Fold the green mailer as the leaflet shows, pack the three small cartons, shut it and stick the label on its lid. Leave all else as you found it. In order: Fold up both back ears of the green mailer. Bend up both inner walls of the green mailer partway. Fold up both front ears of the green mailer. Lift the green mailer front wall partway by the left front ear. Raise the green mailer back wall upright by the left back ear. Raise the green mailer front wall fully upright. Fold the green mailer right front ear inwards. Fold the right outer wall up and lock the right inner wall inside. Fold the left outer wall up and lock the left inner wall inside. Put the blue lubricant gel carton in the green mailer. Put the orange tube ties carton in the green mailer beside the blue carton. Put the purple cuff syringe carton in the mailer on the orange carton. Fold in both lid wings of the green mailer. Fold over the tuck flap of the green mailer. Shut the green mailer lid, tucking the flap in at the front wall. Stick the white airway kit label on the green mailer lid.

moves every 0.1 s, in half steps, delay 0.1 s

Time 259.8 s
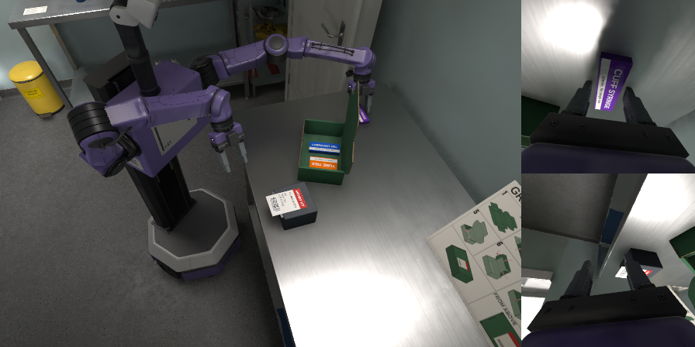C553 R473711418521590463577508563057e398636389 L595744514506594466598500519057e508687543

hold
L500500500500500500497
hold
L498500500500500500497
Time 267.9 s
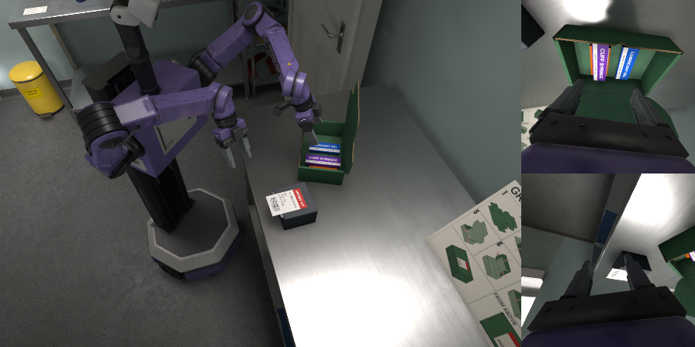C553 R478711425524590465571508570057e404636390 L542711455540591497520494598085e493652534

B500500569
R500500502 B500500569
B500500565
R500500500 L500500500 B500500557
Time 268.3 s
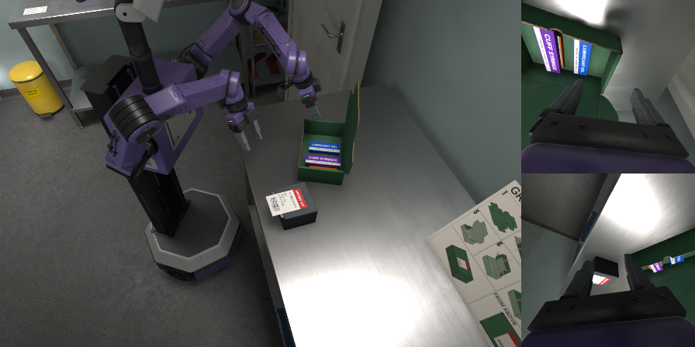C553 R488711444531590470556508582057e421636394 L544710487540591505500494600085e480652553

B500500545
L500500498 B500500529
R499500496 L499500496 B500500512
R499500494 L500500492
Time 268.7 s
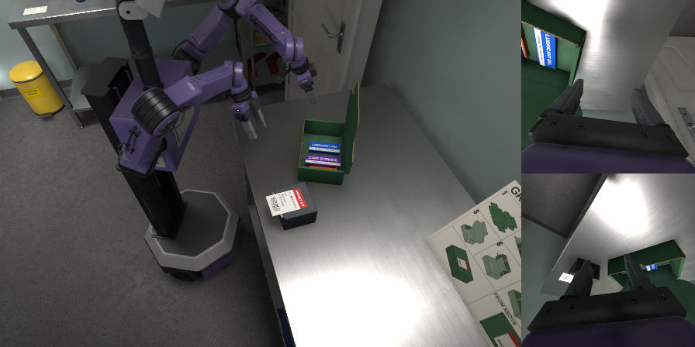C553 R491711456534590474546508588057e433636400 L542711505539591510488495599085e469652565

hold
hold
hold
hold
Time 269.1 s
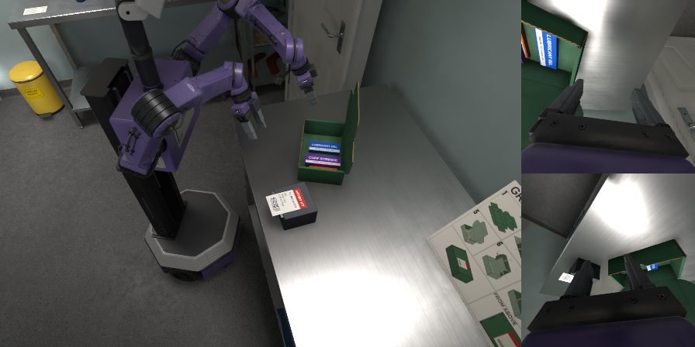C553 R491711454534590474546508588057e433636399 L542711504539591510488494599085e469652564

R534498475501484494528 L513498489497520493500
R571498451502468490500e517536426 L526498477492542488500
R596498432503458486500e523554401 L536498469489556483500
R600500431503456486500e519564400 L538498468490560481500
